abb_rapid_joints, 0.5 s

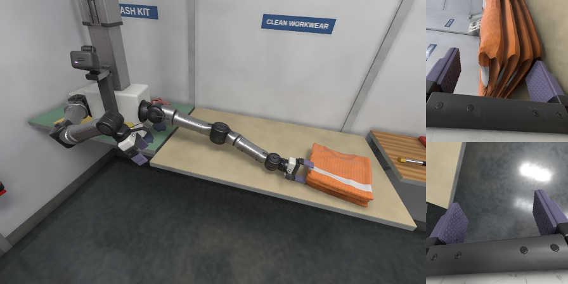R joints 92 -23 -59 58 -91 88 153, 434 309 1021, -16 50 -85, 95 32 0, 94. L joints 11 80 -13 28 -16 -19 15, 255 1062 866, 20 98 -9, -1 -9 -100, 94. Torso joints 146. Base. Camera 1073 648 1555, -82 -7 -57, -11 99 5
T_ROB_R: MoveAbsJ [91.7,-23.5,-58.8,58.1,-90.6,88.3,153.0], vmax, fine, tool0;
T_ROB_R: g_MoveTo 93.5;
T_ROB_L: MoveAbsJ [11.2,79.7,-13.0,27.8,-16.3,-18.9,15.5], vmax, fine, tool0;
T_ROB_L: g_MoveTo 94.0;
Set_torso [146.3];
Set_base [0.0,0.0,0.0];

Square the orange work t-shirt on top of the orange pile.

T_ROB_R: MoveAbsJ [92.0,-23.5,-58.6,57.9,-90.5,88.4,153.0], vmax, fine, tool0;
T_ROB_L: MoveAbsJ [-21.4,99.3,-32.1,45.1,11.5,-24.4,43.6], vmax, fine, tool0;
Set_torso [143.8];
Set_base [-0.1,0.2,0.0];
